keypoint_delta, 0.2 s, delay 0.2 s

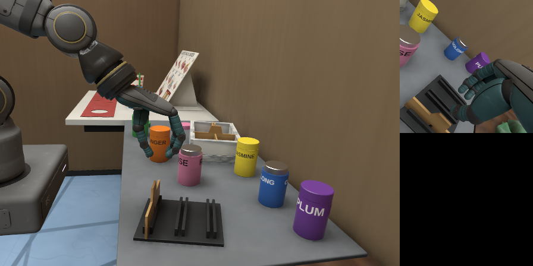R -56 170 451, 10 100 1, 99 -10 7, 20, tips 13 23 104, 18 56 105, 3 56 105. Base. Camera 293, 2 29 96, 100 -7 0

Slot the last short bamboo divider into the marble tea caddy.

R494526484495501501504501497t501500500i500500500m500500500 B500500500
